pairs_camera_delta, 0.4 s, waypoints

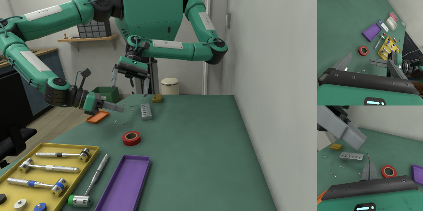R -140 11 707, 89 26 36, 31 22 -92, 1. L -103 -60 713, -2 88 -48, -90 -22 -38, 110. Camera 401, -7 -90 -44

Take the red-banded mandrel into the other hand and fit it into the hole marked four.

R: position x=+0 y=+0 z=+1 rotation rx=-0.4 ry=-0.8 rz=-0.3 grip=-1 | L: position x=-10 y=+1 z=+14 rotation rx=+0.2 ry=+0.6 rz=+2.1
